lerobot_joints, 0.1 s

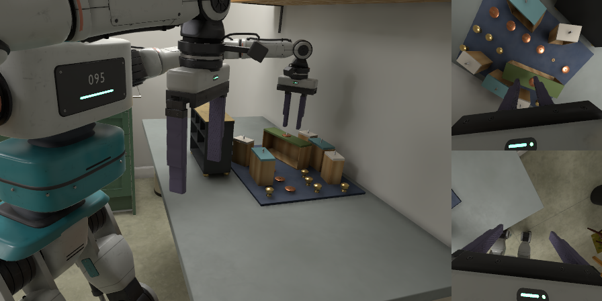R joints 117 28 -94 95 -65 97 -111, 429 -97 261, 0 0 -100, 0 -100 0, 128. L joints 113 67 -114 52 99 -93 67, 460 626 153, 0 0 -100, -99 11 0, 37. Torso joints 323. Base. Camera 650 -578 497, -32 88 -36, 93 36 6
{"right_j1.pos": 117.1, "right_j2.pos": 27.6, "right_j3.pos": -93.5, "right_j4.pos": 95.4, "right_j5.pos": -65.2, "right_j6.pos": 96.6, "right_j7.pos": -111.5, "right_grip.pos": 100, "left_j1.pos": 112.8, "left_j2.pos": 67.2, "left_j3.pos": -114.0, "left_j4.pos": 51.9, "left_j5.pos": 98.6, "left_j6.pos": -93.1, "left_j7.pos": 66.9, "left_grip.pos": 29, "t1.pos": 323.1, "forward.pos": 0.0, "left.pos": 0.0, "turn_left.pos": 0.0}

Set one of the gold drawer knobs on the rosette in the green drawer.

{"right_j1.pos": 117.1, "right_j2.pos": 27.6, "right_j3.pos": -93.6, "right_j4.pos": 95.3, "right_j5.pos": -65.3, "right_j6.pos": 96.6, "right_j7.pos": -111.5, "right_grip.pos": 100, "left_j1.pos": 113.3, "left_j2.pos": 61.6, "left_j3.pos": -116.8, "left_j4.pos": 52.8, "left_j5.pos": 102.3, "left_j6.pos": -91.8, "left_j7.pos": 92.6, "left_grip.pos": 29, "t1.pos": 323.3, "forward.pos": 0.0, "left.pos": 0.0, "turn_left.pos": 0.0}
